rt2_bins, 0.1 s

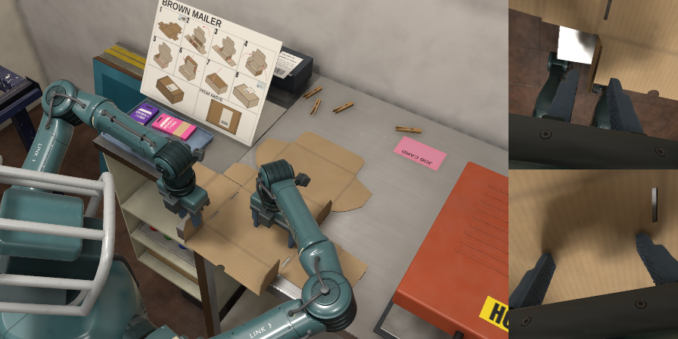R 481 -121 15, 1 0 -100, 5 -100 0, 91. L 353 30 79, 8 0 -100, 5 -100 0, 32. Base. Camera -92 -545 1041, 51 43 -75, 64 -76 0

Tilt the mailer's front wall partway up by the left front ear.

0 128 128 128 128 128 128 43 128 128 125 129 128 128 189 128 128 128
